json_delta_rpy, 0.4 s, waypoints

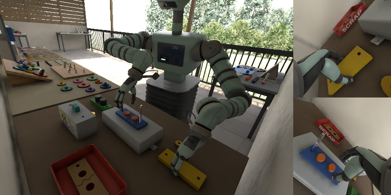R 570 56 894, -1 1 -100, 99 -16 -1, 52, tips 12 8 104, 20 72 105, 6 72 105. L 617 340 794, 1 0 -100, -99 13 -1, 49, tips 13 -8 105, 20 -69 105, 6 -69 105. Base. Camera 947 408 1185, -74 -50 -44, -59 81 7

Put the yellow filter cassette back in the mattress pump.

{"right": {"position": {"x": -25.8, "y": -157.4, "z": -6.2}, "rotation": {"roll": -0.5, "pitch": -0.2, "yaw": 0.1}, "grip": 0.85, "thumb": {"thumb_x": 0.0, "thumb_y": -8.8, "thumb_z": -0.1}, "index": {"index_x": 0.0, "index_y": 8.1, "index_z": -0.1}, "middle": {"middle_x": 0.0, "middle_y": 8.2, "middle_z": -0.1}}, "left": {"position": {"x": 0.2, "y": -0.2, "z": 0.0}, "grip": 0.42, "thumb": {"thumb_x": 0.9, "thumb_y": -17.6, "thumb_z": -2.0}, "index": {"index_x": -0.9, "index_y": 9.7, "index_z": -0.8}, "middle": {"middle_x": -0.2, "middle_y": 8.7, "middle_z": -1.7}}, "base": {"forward": 0.0, "left": -0.1, "turn_left": 0.0}}
